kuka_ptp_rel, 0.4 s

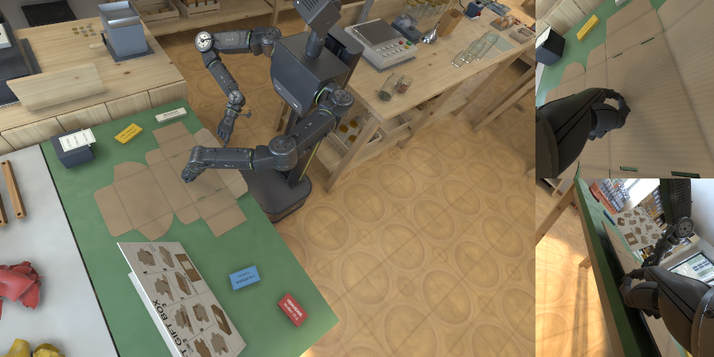R joints 63 53 -109 136 -10 -56 73, 382 -76 19, 34 8 -94, 70 65 31, 0, tips 28 66 79, 26 86 104, 4 34 53, -8 32 49, -18 31 46. L joints 84 14 -106 59 101 -56 -22, 592 53 28, -15 31 -94, -42 84 34, 0, tips 28 -65 80, 22 -95 100, 4 -34 54, -8 -31 49, -19 -32 46. Torso joints 691. Base. Camera 842 604 1036, -42 -34 -84, -79 59 16

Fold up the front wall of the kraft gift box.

R: PTP_REL {A1 11.47, A2 -0.19, A3 0.49, A4 -2.93, A5 22.25, A6 6.45, A7 -4.58}
R: SET_index({index_x -1.8, index_y 4.3, index_z -3.3})
L: PTP_REL {A1 -0.04, A2 -0.27, A3 0.12, A4 -0.54, A5 0.10, A6 -0.13, A7 -0.28}
L: SET_index({index_x 0.4, index_y 3.6, index_z 0.9})
